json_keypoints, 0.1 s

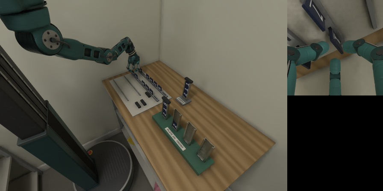R 529 346 918, -2 25 -97, -55 80 22, 25, tips 0 -20 152, 19 11 152, -18 10 152. Base. Camera 191 -587 1551, 29 66 -69, 89 -45 -5
{"arm": {"points": [531.3, 315.1, 1034.2, 541.4, 327.4, 913.1, 516.5, 363.8, 923.2], "thumb": [0.0, -19.9, 152.5], "index": [19.1, 11.0, 152.1], "middle": [-18.0, 10.4, 152.5]}, "base": [0.0, 0.0, 0.000]}

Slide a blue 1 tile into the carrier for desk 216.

{"arm": {"points": [531.5, 315.1, 1019.8, 539.5, 330.8, 899.7, 519.2, 360.5, 907.9], "thumb": [0.0, -14.9, 152.5], "index": [15.1, 9.1, 152.1], "middle": [-14.1, 8.0, 152.5]}}
